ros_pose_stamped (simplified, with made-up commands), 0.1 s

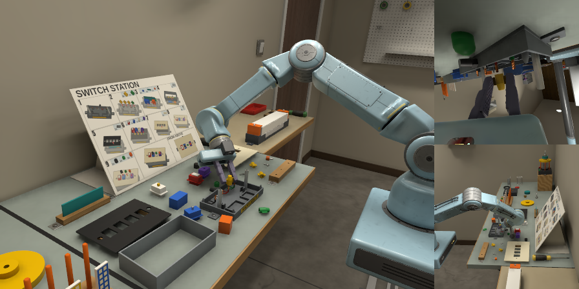R 505 196 49, -66 44 -61, -55 -84 0, 23. Camera 125 903 437, 49 -80 -34, -84 -54 5
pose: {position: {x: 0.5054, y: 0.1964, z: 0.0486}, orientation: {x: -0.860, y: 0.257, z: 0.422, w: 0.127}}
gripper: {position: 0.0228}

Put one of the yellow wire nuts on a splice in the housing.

pose: {position: {x: 0.5055, y: 0.1973, z: 0.0425}, orientation: {x: -0.859, y: 0.256, z: 0.424, w: 0.129}}
gripper: {position: 0.0000}
